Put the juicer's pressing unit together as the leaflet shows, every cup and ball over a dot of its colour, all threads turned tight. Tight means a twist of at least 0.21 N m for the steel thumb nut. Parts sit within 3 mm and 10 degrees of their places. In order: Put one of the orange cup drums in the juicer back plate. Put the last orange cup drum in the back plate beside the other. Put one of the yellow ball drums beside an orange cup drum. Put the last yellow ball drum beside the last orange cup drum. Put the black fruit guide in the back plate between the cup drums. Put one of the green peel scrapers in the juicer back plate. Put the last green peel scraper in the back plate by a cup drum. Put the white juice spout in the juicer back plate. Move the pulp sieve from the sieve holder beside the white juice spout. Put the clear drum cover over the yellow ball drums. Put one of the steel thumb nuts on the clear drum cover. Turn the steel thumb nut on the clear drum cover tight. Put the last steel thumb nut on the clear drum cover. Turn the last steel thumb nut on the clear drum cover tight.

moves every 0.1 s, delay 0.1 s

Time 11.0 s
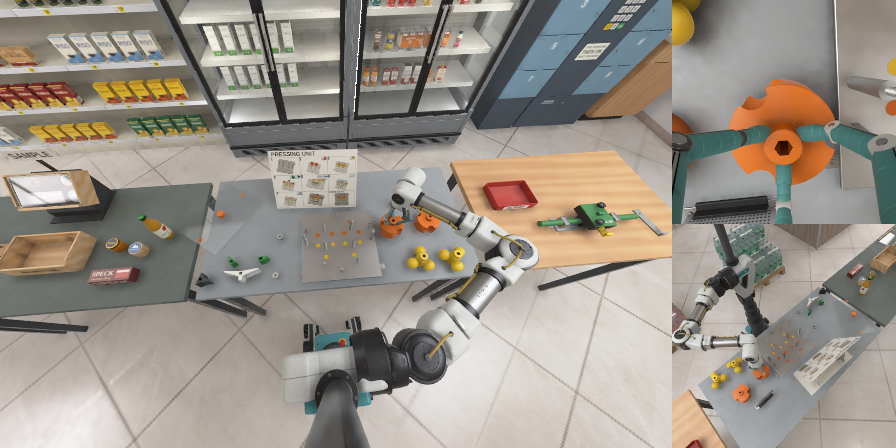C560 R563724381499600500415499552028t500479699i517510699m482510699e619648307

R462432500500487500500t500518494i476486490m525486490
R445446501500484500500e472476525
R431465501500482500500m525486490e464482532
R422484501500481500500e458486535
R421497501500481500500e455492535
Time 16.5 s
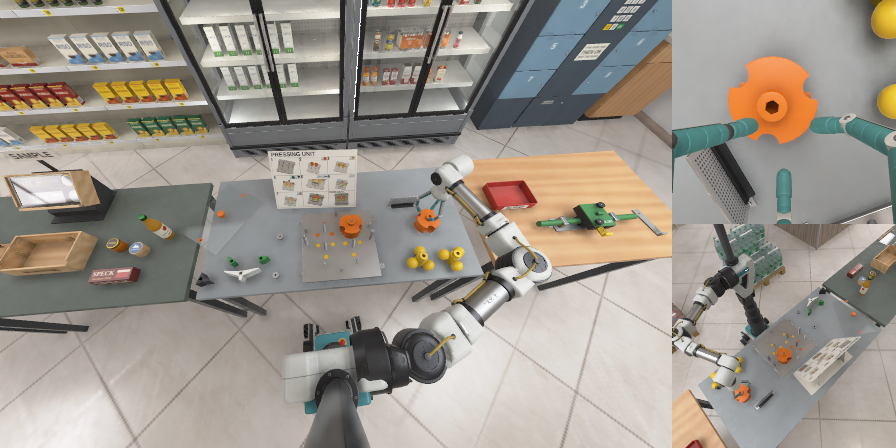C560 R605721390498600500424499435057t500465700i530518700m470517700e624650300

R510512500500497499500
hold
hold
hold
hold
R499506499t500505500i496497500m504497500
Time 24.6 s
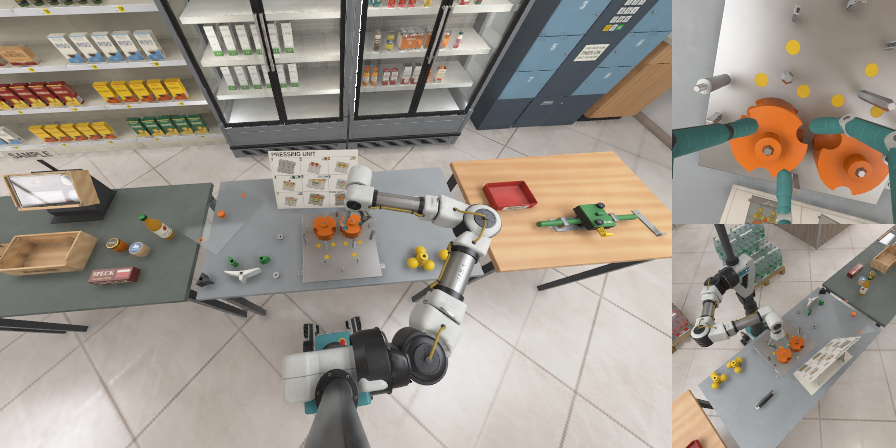C560 R518714372498600502402497518057t500465699i530517699m470518700e596639328

R580503478
R580503478e554510443
R580503478499500499500e549510441
R580503478e544512439
R580503478e539514437
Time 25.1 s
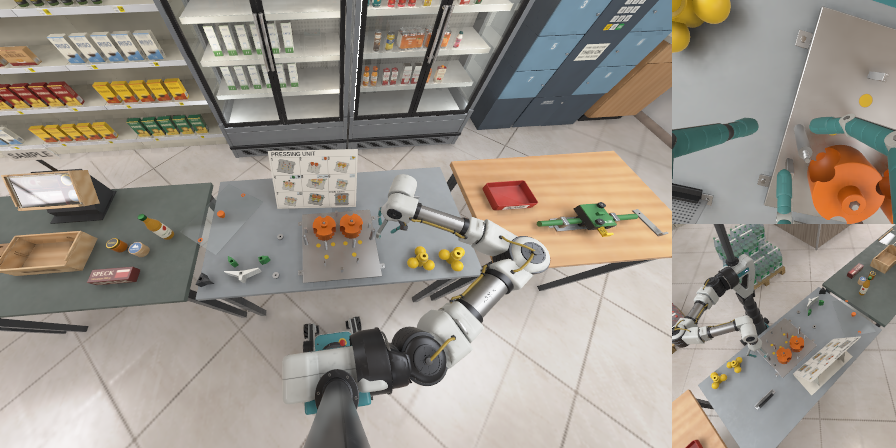C560 R552715363498600501402498518057t500465699i530517699m470518700e621644304

R580503478
R580503478
R580503479
R580503479500500498500
R580503478
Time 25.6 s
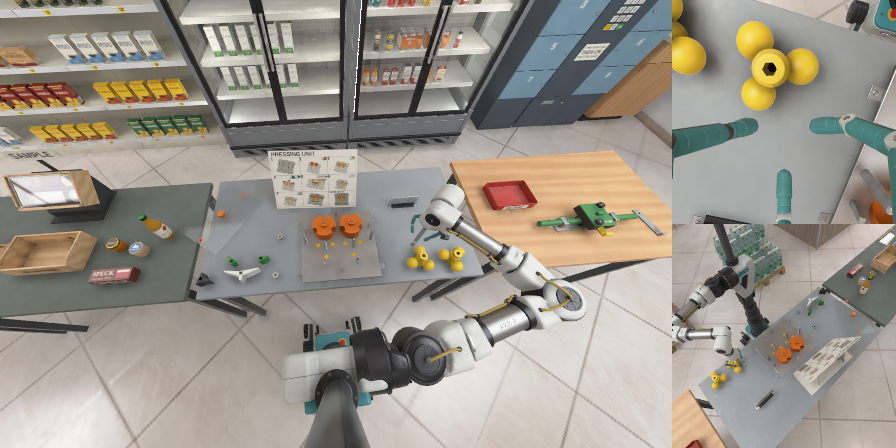C560 R587717354498600501402498518057t500465699i530517699m470518700e635650277

R580503478
R579503478e506510455
R574505480e503509463
R565507482499500499500e501508471
R546512487e501505480
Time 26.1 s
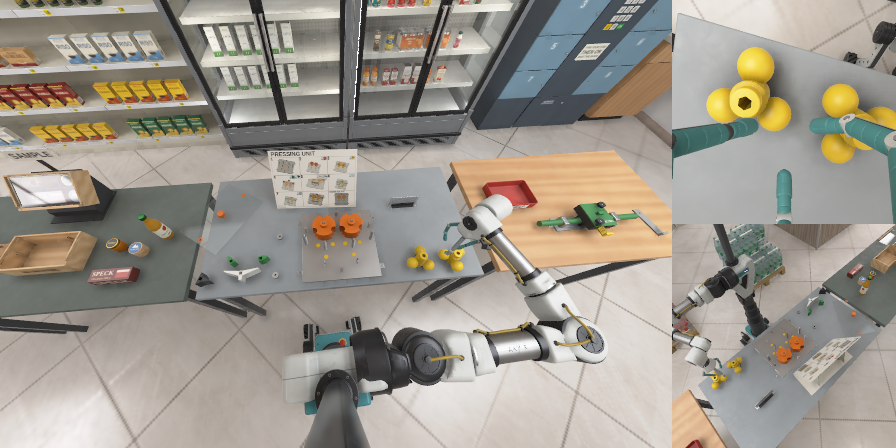C560 R621719345499600501402499518057t500465699i530517699m470518700e639654256

R527515492e500504489
R511513496
hold
hold
hold
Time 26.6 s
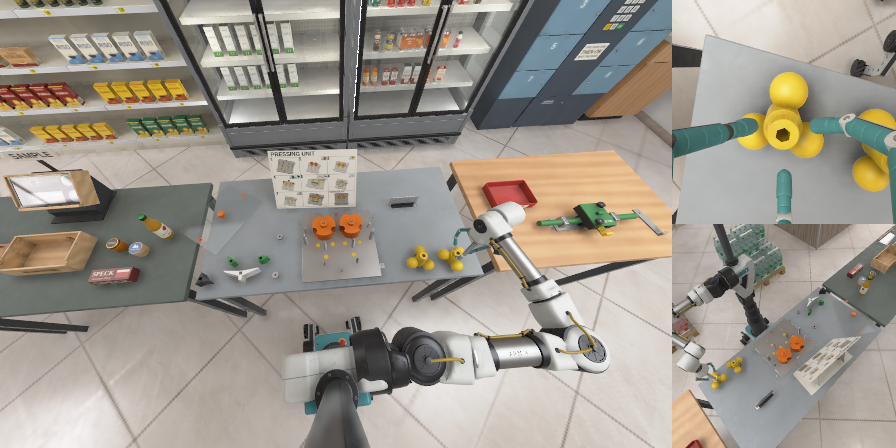C560 R631724343499600500402499518057t500465699i530517699m470518700e639656251

hold
R499506499t500505500i496498500m504497500
R499514499
R500519498i496498500m504497500
R500519499t500505500i496498500m505497500
R499512499i496498500m505498500
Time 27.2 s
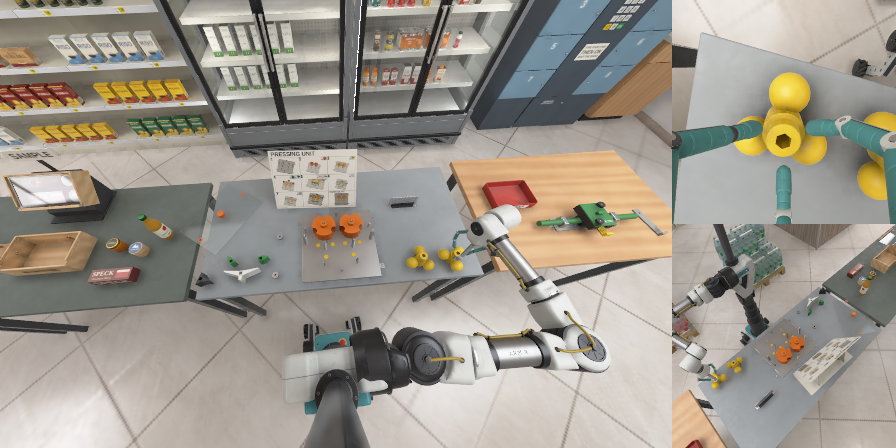C560 R631729343500600500402500518047t500470699i526515699m474515700e639656251

R499505499t500504500i496498500m505498500
Rt500504500i496497500m505498500
Rt500504500i496497500m504497500
Rt500504500i496498500m504497500
Rt500499500i496498500m500499500
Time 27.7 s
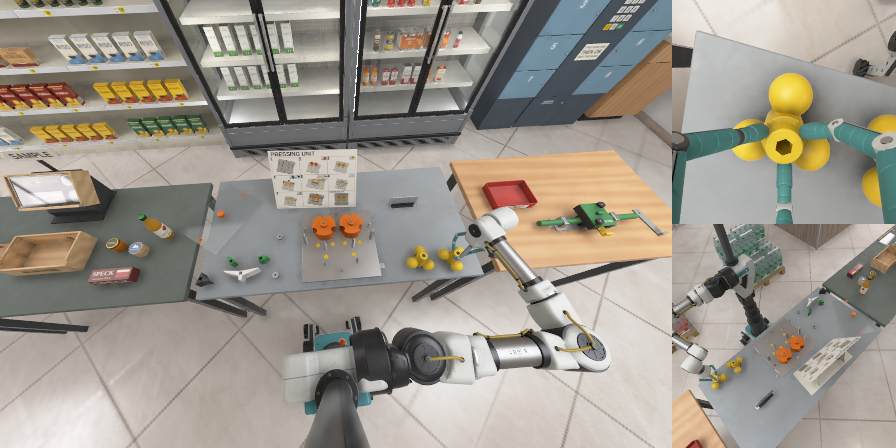C560 R631732343500600500402500518034t500477699i520512699m480512700e639656251

Rt500504499i495497499m506496498
Rt500511496i486492495m515491494
Rt500515496i484491494m519490493
Ri484491494
R498492499
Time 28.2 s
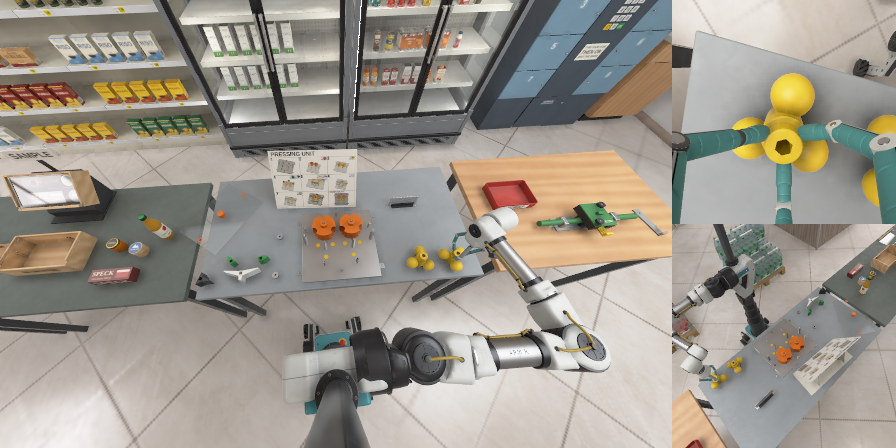C560 R631732343500600500402500518030t500479699i518511699m482511699e639656251

R498482499t500512497i485490494
R493468500
R483453501500501500500
R467447503t500513496i483490494m518489494
R449449506500501500500t500515495i481488492m521488492
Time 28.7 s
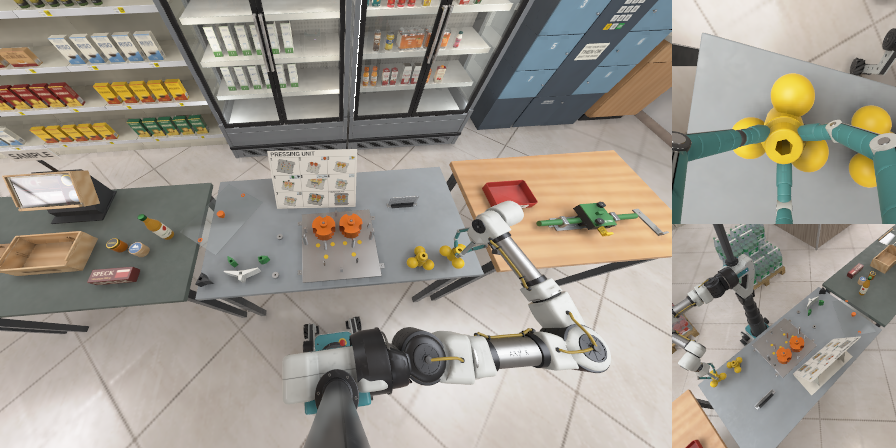C560 R628721343500600500402500518030t500479699i518511699m482511699e639655251

R434460508500501500500t500517494i479487491m523487491
R425471509500502500500t500518494i478486490m525486490
R421481509i478486491
R419488509t500517495
R418491510500501500500e487488547
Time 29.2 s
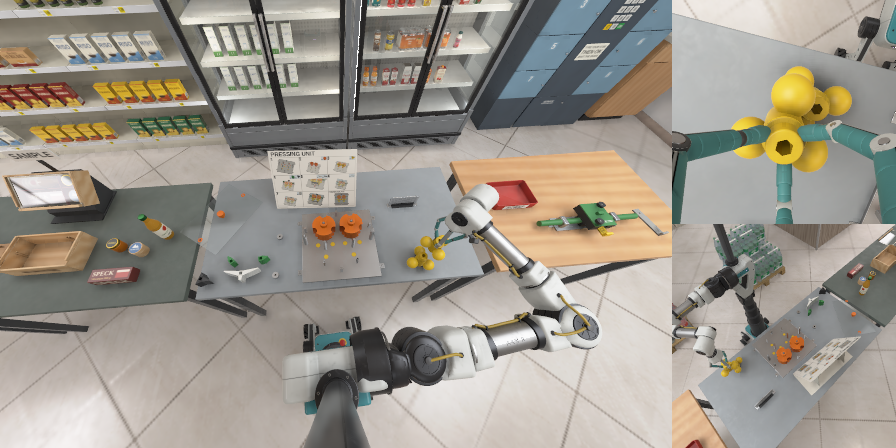C560 R599707348500600501402500520029t500480698i518511699m482511699e638652264

R417493510500502500500e484485550
R418492510e480481553
R418493509500502501500
R418492509
R418493509500502501500
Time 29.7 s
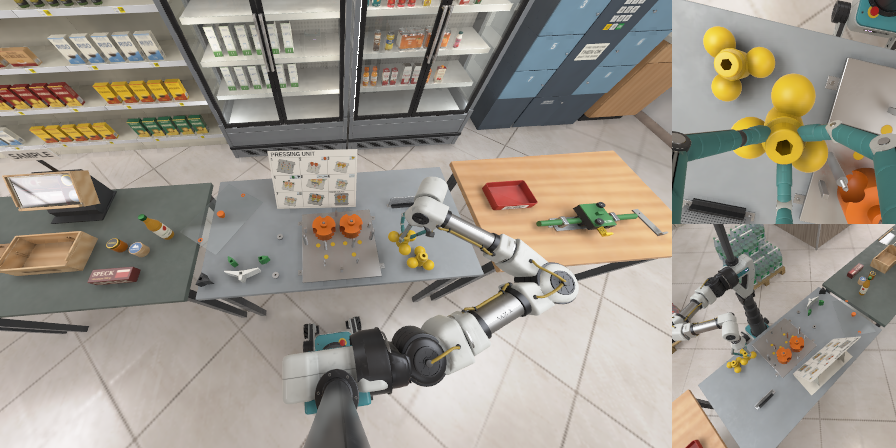C560 R564705353501600500403501523029t500480698i518511699m482511699e631645287

R418493510e460483557
R418493510e455482555
R422494509500501501500
R428496507
R442501506500501501500
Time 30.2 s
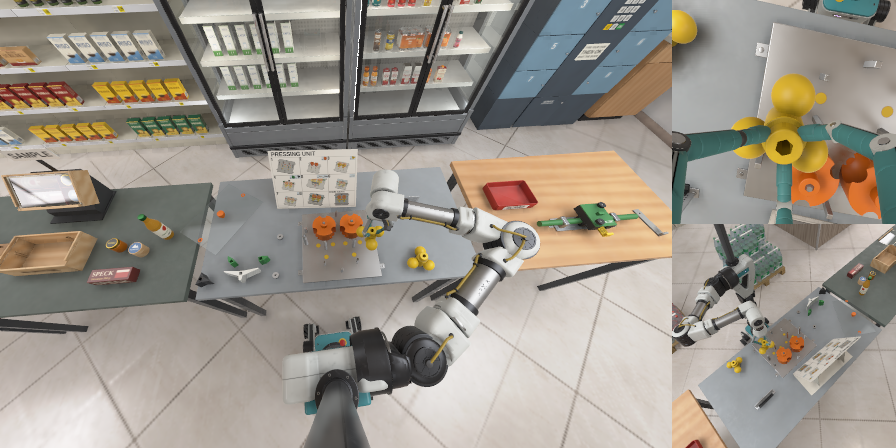C560 R530702357501600500403501525029t500480698i518511699m482511699e613636313

R461508503
R480510501
R492507500
hold
hold
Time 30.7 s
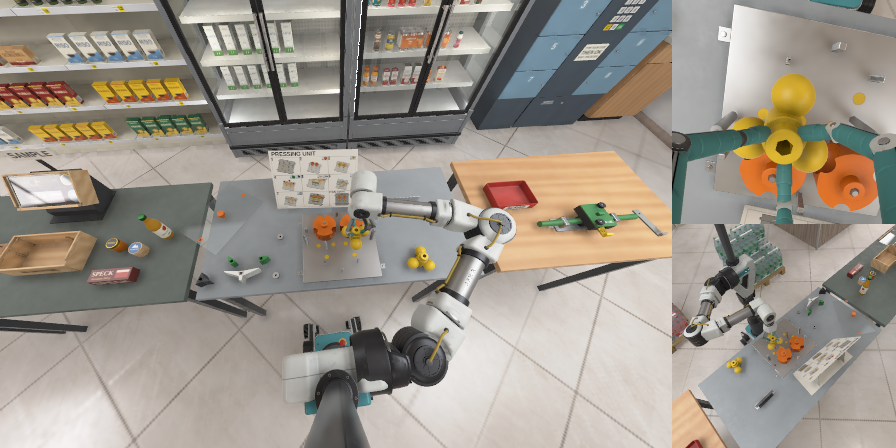C560 R518706359500600500403500525029t500480698i518511699m482511699e602636323

hold
R499504498501496501500
R499510498501493501500
R500515499501493501500
R499517499
R499522499e502510500
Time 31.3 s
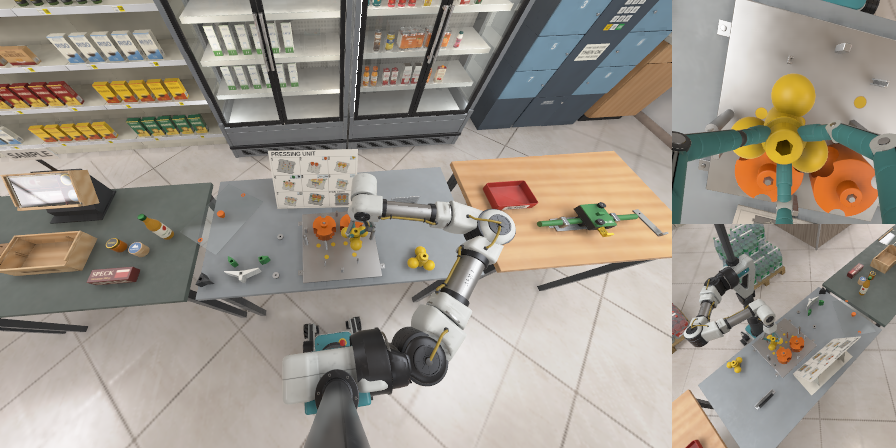C560 R518709359499600500402499520029t500480698i518511699m482511699e603638323

R499528499i478485490m525487490e502512501
R499534499e502514500
R499536498
R499533498
R499527498
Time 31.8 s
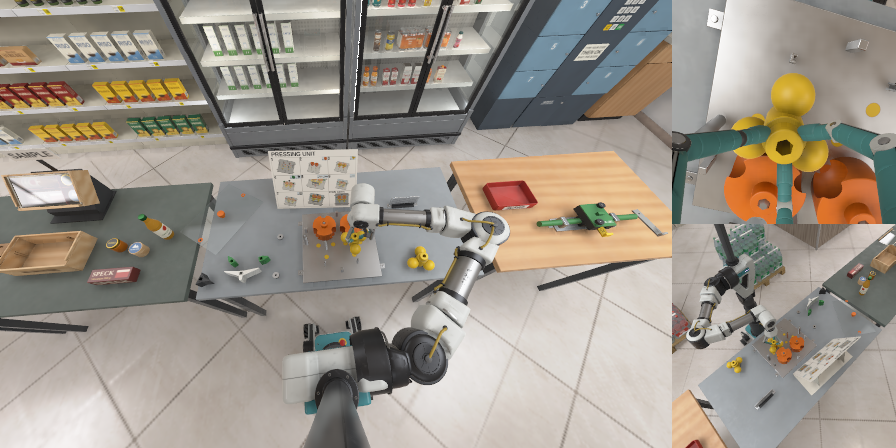C560 R517722359499600500402498518029t500480698i518510699m482511699e603644324

R499517499
hold
hold
hold
Rt500508498i488493496m513493496
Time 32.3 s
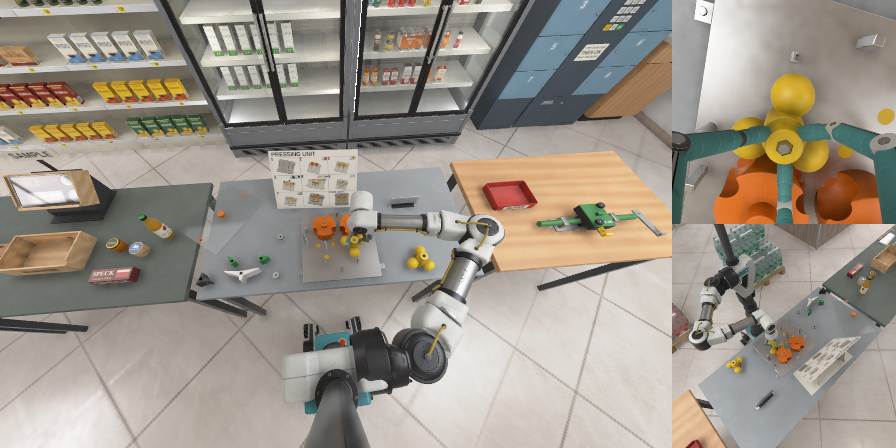C560 R517730359498600501402498518032t500478699i519511699m481512700e603648324

Rt500501500i500500501m500500501
R499498499t500499500i501500500m499500500
Rt500499500i501501500m499501500
R499497499t500498499i501501499m499501499
R499494499t500498500i502501500m498501500
R500486498t500491500i508504500m492504500
R504478497500498500500t500490501i509505500m491505500
R519477494500494499500t500491501m492504500
R536482490500490499500
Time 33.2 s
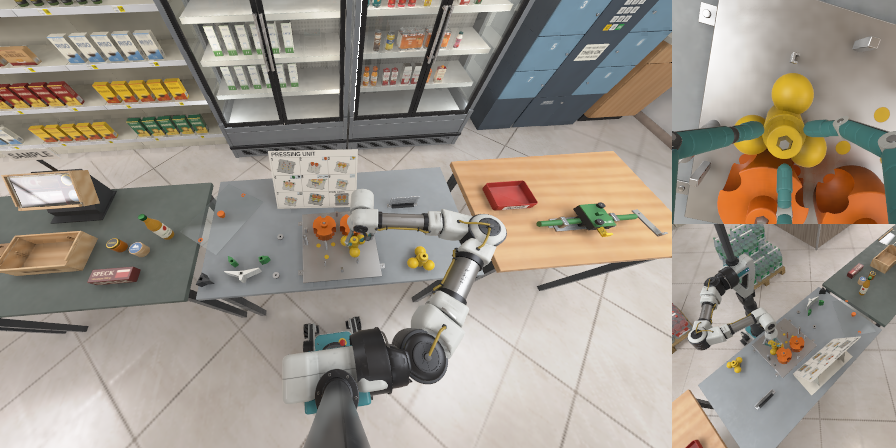C560 R518726359498600501402498518049t500469699i527515699m474516699e603646323

R556488485500486499500
R569493481500482500500e552503446
R576495479500480500500e553505437
R578496479500479499500e549508433
R578496479500479499500e543511431
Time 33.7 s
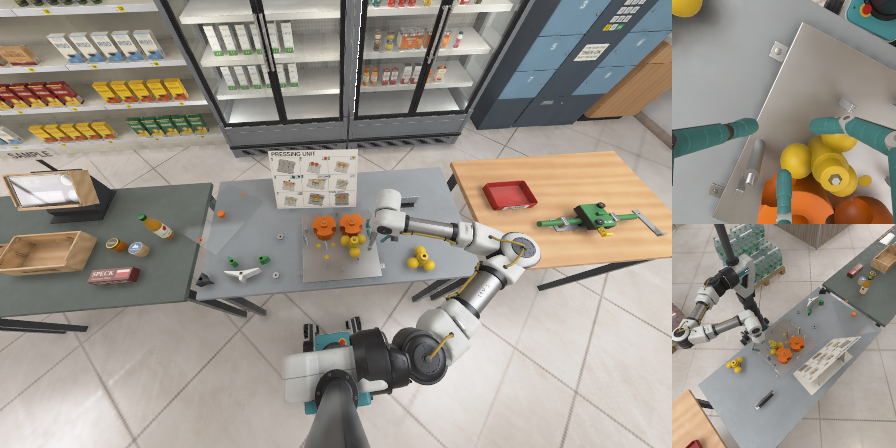C560 R541721353498600501400498497056t500465699i530517699m470518699e621646305

R577497479500479498500e536512430
R577497479500479499500
R576497479499480499500
R571499481499481499500
R562502484500483498500
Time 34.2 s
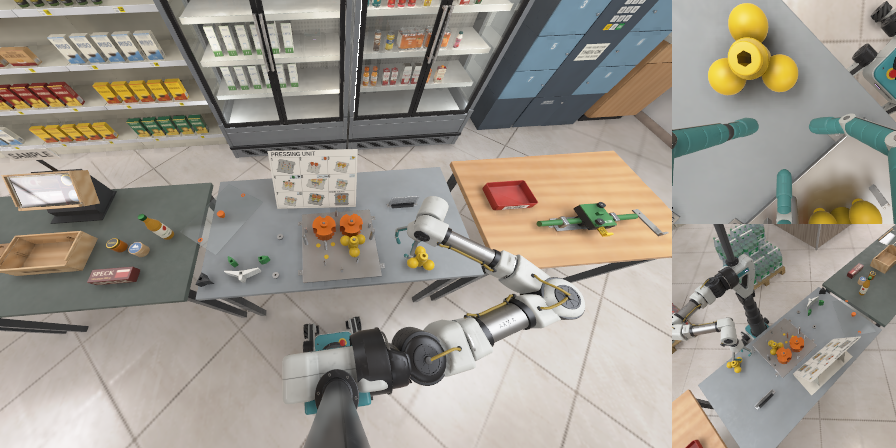C560 R575720345499600501406499466056t500465699i530517699m470518699e636651275

R543509488500488498500
R524513493500493499500
R509511497500497499500
R502506499
hold
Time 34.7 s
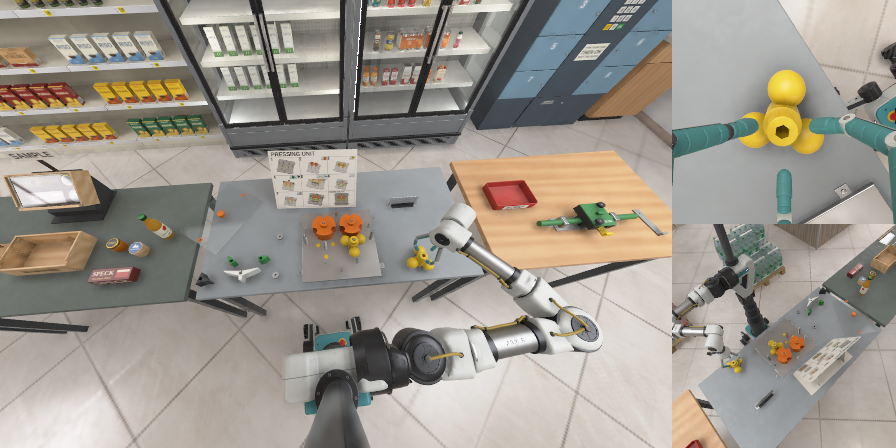C560 R592724341499600500413500451056t500465699i530517699m470518699e638654261

hold
hold
R499507499t500505500i496498500m504497500
R500514498
R500519498t500505500
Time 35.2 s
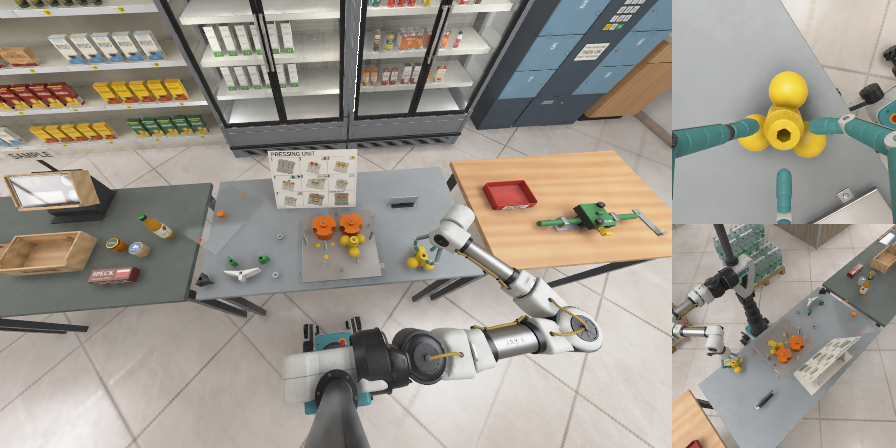C560 R593726341500600500413500451052t500468699i528516699m472516699e639654261

R500518499t500505500i497498500m504498500
R500512499t500505500i497498500m504498500
R499506499t500505500i497498500m504498500
Rt500505500i497498500m504498500
Rt500505500i497498500m504498500
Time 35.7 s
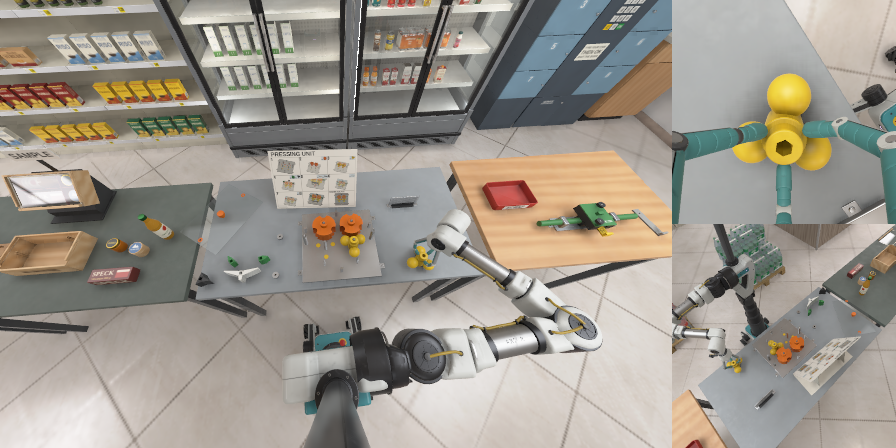C560 R593732341500600500413500451038t500476699i523513699m478513699e639654261

Rt500501500i497498501m504498500
Rt500499500i497498501m499500500
Ri496498500
Rt500508498i492496497m509495497
Rt500515496i485492495m517490495
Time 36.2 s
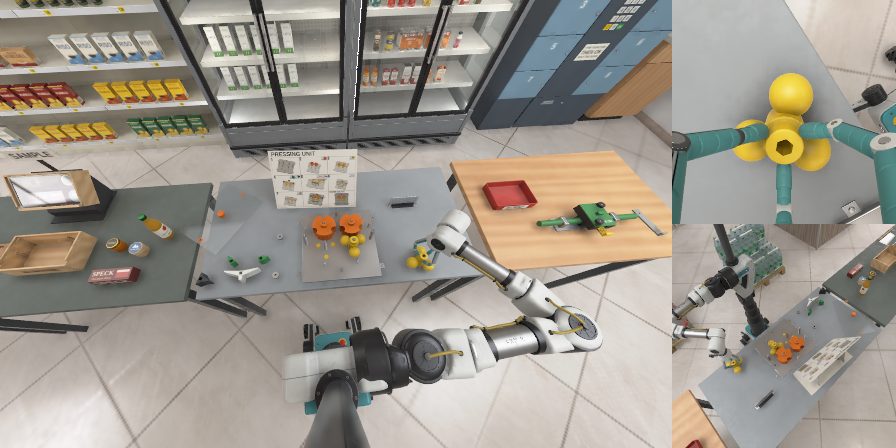C560 R593732341500600500413500451035t500477700i520511700m478512700e639654261

Rt500513496i487492495m516491495
R499492499t500513496i485490494m517490494
R498481499500501500500
R487469501500504500500
R470460503500507500500
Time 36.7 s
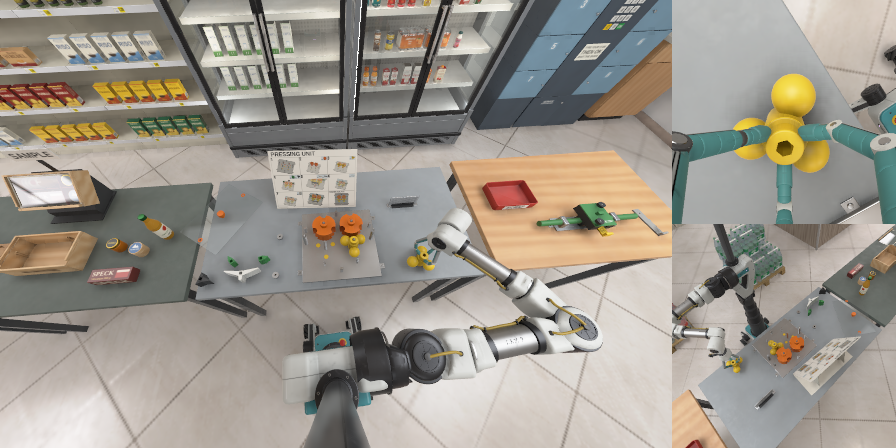C560 R593729340500600500412500452030t500480699i518511699m481512699e638654260

R449458506500511500500t500513496i484490494m518489494
R432464509500514500500t500515495i481488493m521488493
R422471510500516500500t500517494i479487491m523487491
R417477510500517500500t500518494i478486491m524486491
R416480510500518500500
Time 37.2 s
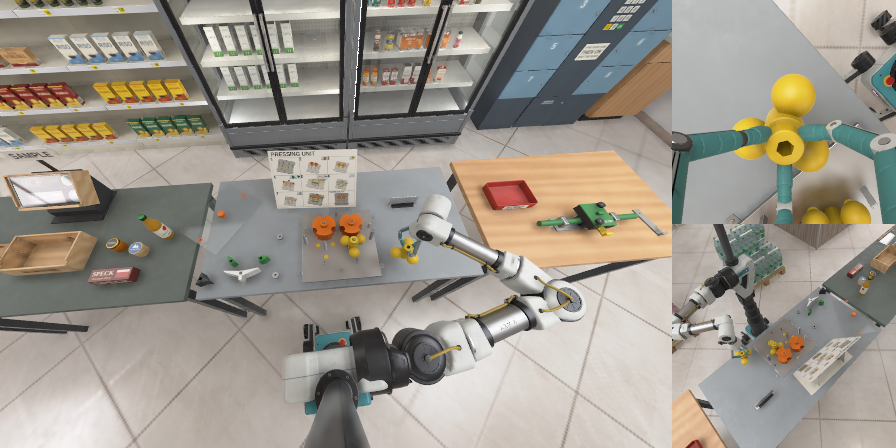C560 R568714344500600500405500468029t500481698i518511699m481512699e635650278

R415481510500518500500
R415481510500518500500e455467565
R415481510500518501500e450463560
R416480510500518501500
R416481509500518501500
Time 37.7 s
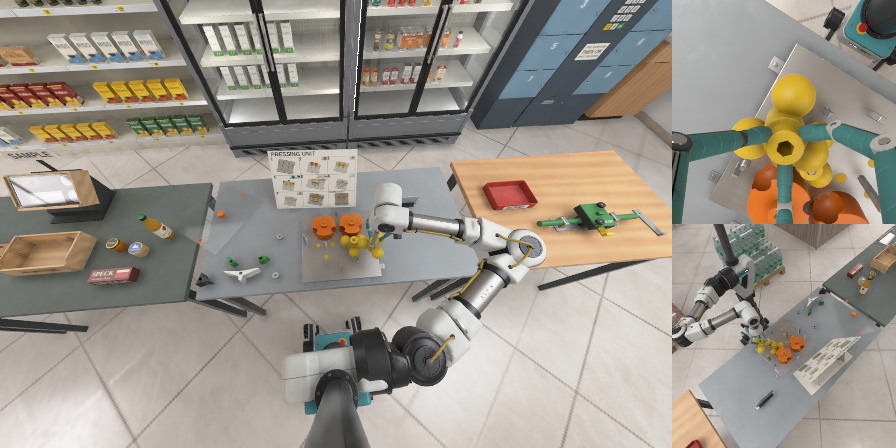C560 R533707349501600500400501494029t500481698i518511699m481512699e617640309

R416481510500517501500
R416481510501517501500e434481542
R419486509501517501500e432483536
R424494509501516500500e434487530
R440506507500513500500e448496522
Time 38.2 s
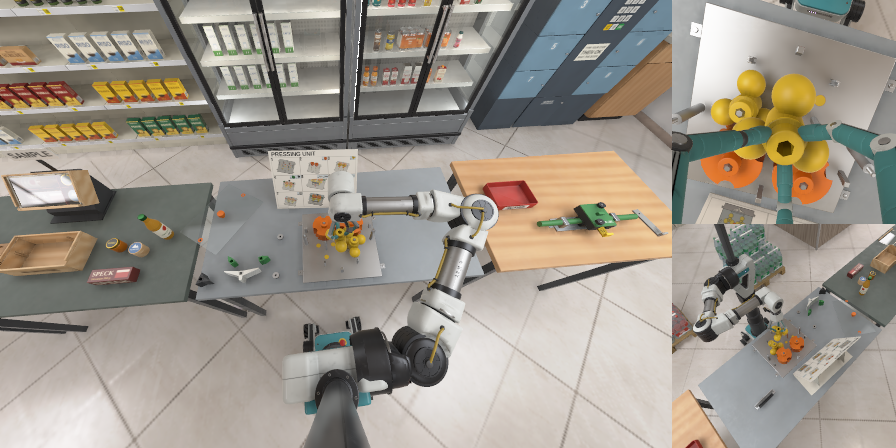C560 R498700354501600500402501520029t500481698i518511699m481512699e589630330

R461517504500509501500
R482519501501505501500
R494512499
Rm525486490
hold
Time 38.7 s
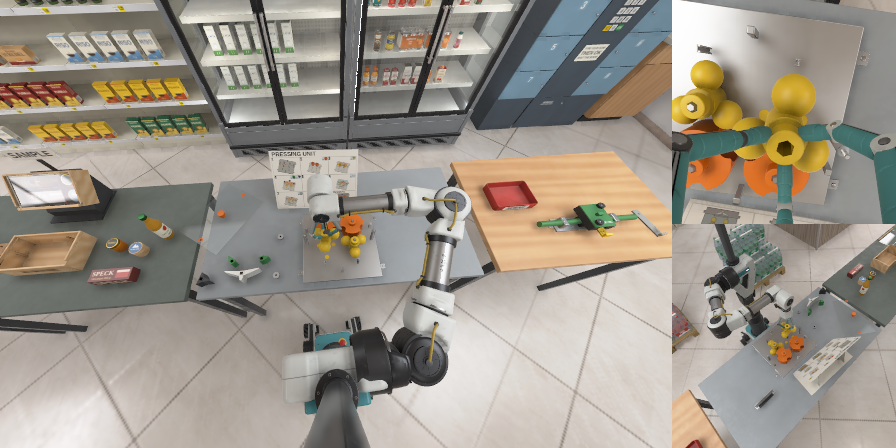C561 R485706356501600500405500531029t500481698i518511699m481512699e575631337

hold
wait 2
R500503499500494501500
R501508500501489502500
R501512500501489502500
R500513499
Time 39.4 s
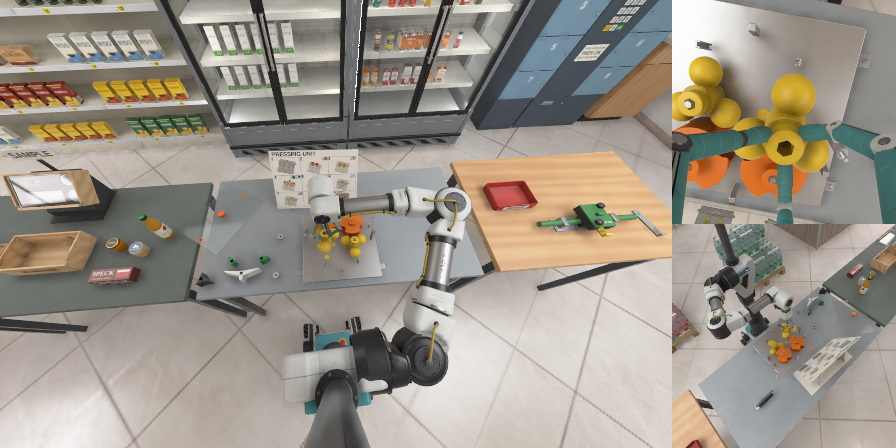C560 R485707356499600501403499525029t500481698i518511699m481512699e575632337

R499515498
R498518498
R499523499
R499528499
R499531499
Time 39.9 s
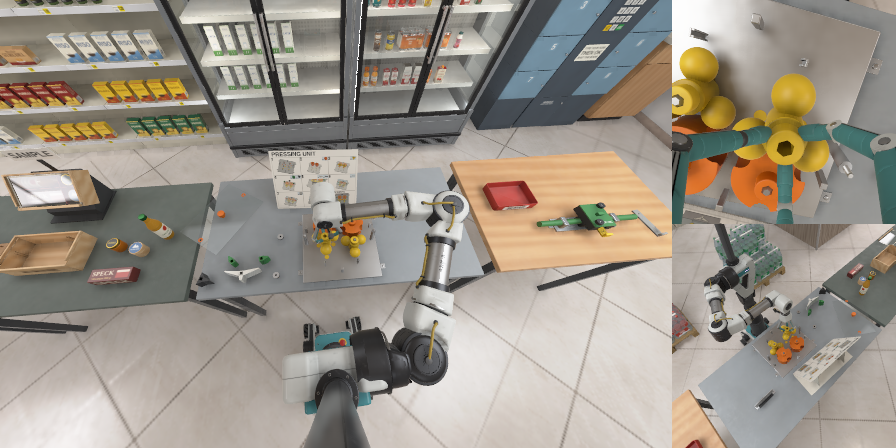C560 R485715357498600501402498520029t500481698i518511699m481512699e576637337

R499531499e500515502
R499527499
R499522498
R499513499
hold
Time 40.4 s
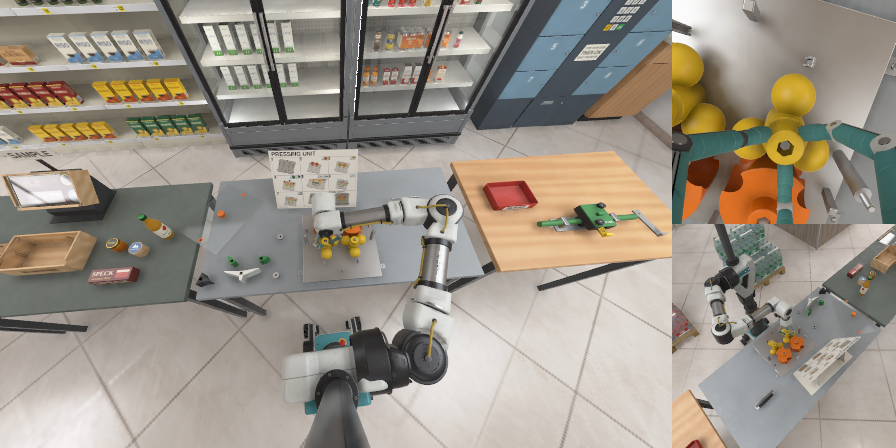C560 R485728356498600501402498520029t500481698i518511699m482512699e576643338

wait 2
Rt500513496i483490494m519490493
Rt500504499i494497498m507496498
Rt500499500i501500500m499500500
R499499499t500499500i501500500m499501500
R499497499t500498500i501501500m499501500
R499494499t500498500i501501500m498501500
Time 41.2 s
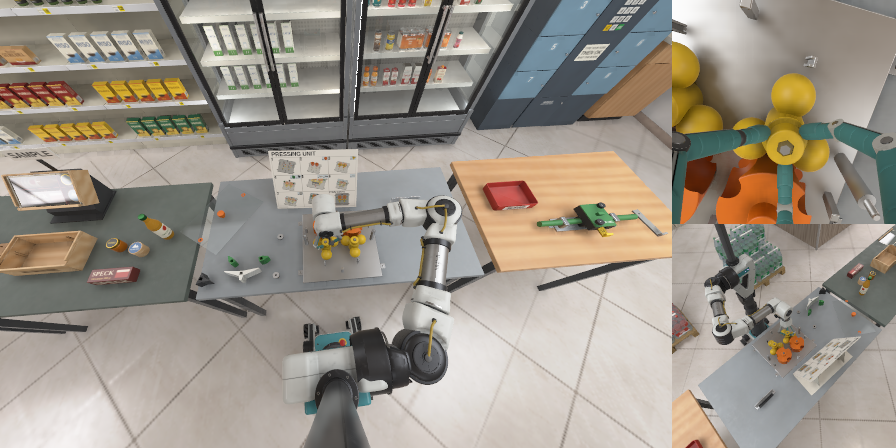C560 R485729357498600501402498520033t500479699i520512699m480513699e576644339

R499487499t500494500i505503500m495502500
R499479498500500499500t500493500i506503500m495502500
R499469498499500499500
R499463498t500497500m498501500
R499464499499500499500m499500500
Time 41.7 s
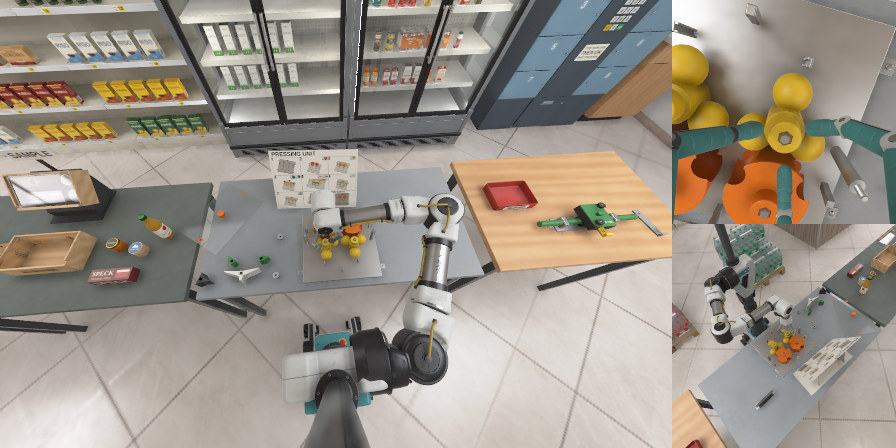C560 R485722356499600501402499520047t500471699i526515699m475515699e576641338

R499472498t500499500
R499482499t500499500
R499491499500500499500t500500501
hold
hold
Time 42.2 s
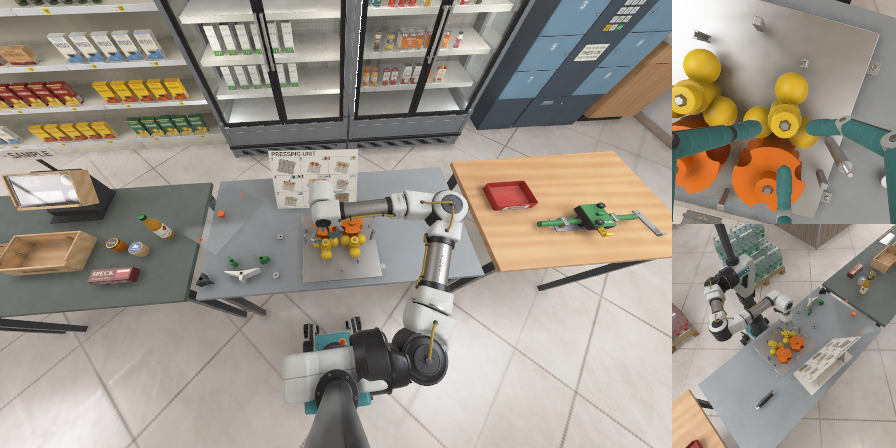C560 R485713356500600500402500520048t500469699i526515699m474515699e575636338

hold
hold
hold
hold
R499500499
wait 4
B500506500
B499516500
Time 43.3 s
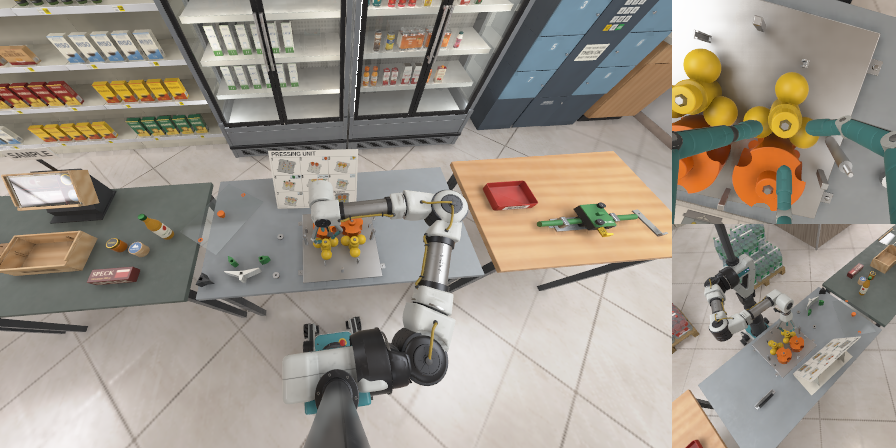C560 R485713356500600500402500520048t500470700i526515699m474515699e575636338

B499527500
B498538500
B498547500
B498554500
B498559499
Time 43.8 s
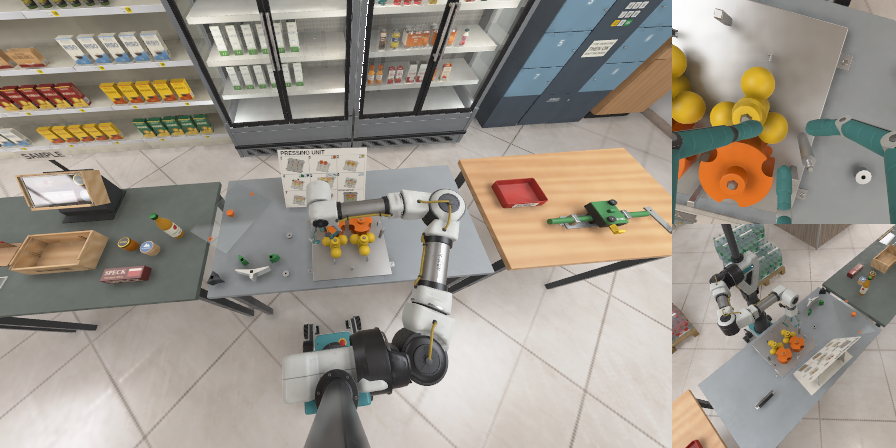C561 R482713356500600500402500520048t500470700i526515699m474515699e569635338

B497563499
B497564500
B497564500
B497563500
B497560500
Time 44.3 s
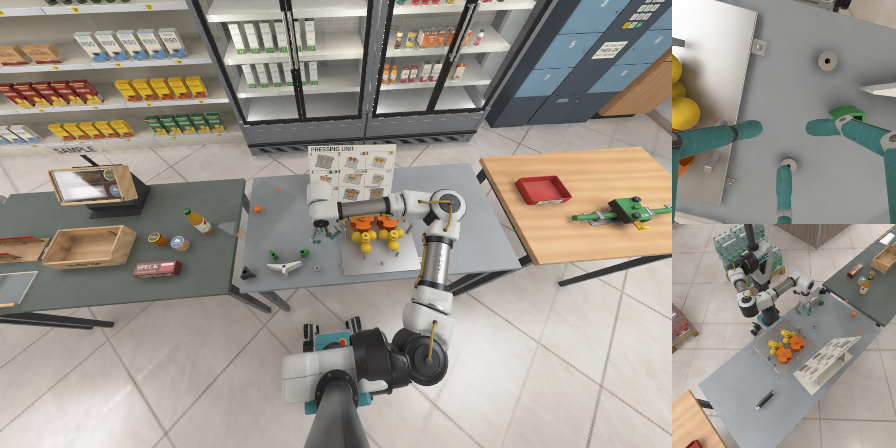C560 R484713356500600500402500520048t500470700i526515699m474515699e573635338

B498554500
B498546500
B498538500
B499528500
B499518500
